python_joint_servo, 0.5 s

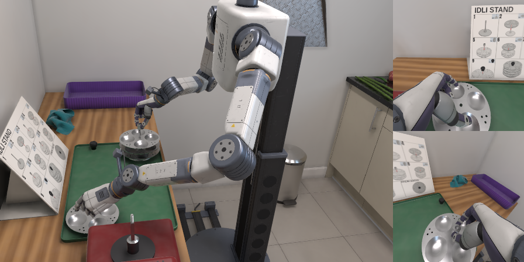R joints -2 28 -44 125 -22 -94 106, 401 -160 149, 28 20 -94, 60 -80 0, 6, tips 15 32 124, 16 61 125, 7 45 63, -10 43 56, -22 42 51. L joints 30 48 -66 83 10 -22 103, 580 236 68, 21 -53 -82, -93 -36 0, 55, tips 15 0 124, 15 -94 125, 6 -44 75, -10 -41 66, -21 -39 60. Torso joints 878. Base. Camera 466 1201 862, -20 -86 -48, -98 19 6
right.servo_j([-0.027, 0.484, -0.770, 2.187, -0.388, -1.647, 1.849])
right.gripper.move(0.006)
right.move_thumb(0.015, 0.032, 0.124)
right.move_index(0.016, 0.061, 0.125)
right.move_middle(0.007, 0.045, 0.063)
right.move_ring(-0.010, 0.043, 0.056)
right.move_little(-0.022, 0.042, 0.051)
left.servo_j([0.525, 0.830, -1.147, 1.447, 0.179, -0.379, 1.799])
left.gripper.move(0.055)
left.move_thumb(0.015, 0.000, 0.124)
left.move_index(0.015, -0.094, 0.125)
left.move_middle(0.006, -0.044, 0.075)
left.move_ring(-0.010, -0.041, 0.066)
left.move_little(-0.021, -0.039, 0.060)
torso.move(0.878)
base.move(0.000, 0.000, 0.000)

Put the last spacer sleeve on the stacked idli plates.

right.servo_j([-0.036, 0.482, -0.763, 2.157, -0.375, -1.613, 1.861])
right.gripper.move(0.000)
right.move_thumb(0.017, 0.045, 0.120)
right.move_index(0.017, 0.049, 0.121)
right.move_middle(0.007, 0.044, 0.063)
right.move_little(-0.021, 0.042, 0.051)
left.move_thumb(0.015, 0.001, 0.124)
left.move_index(0.015, -0.095, 0.125)
left.move_middle(0.006, -0.044, 0.074)
left.move_ring(-0.010, -0.041, 0.067)
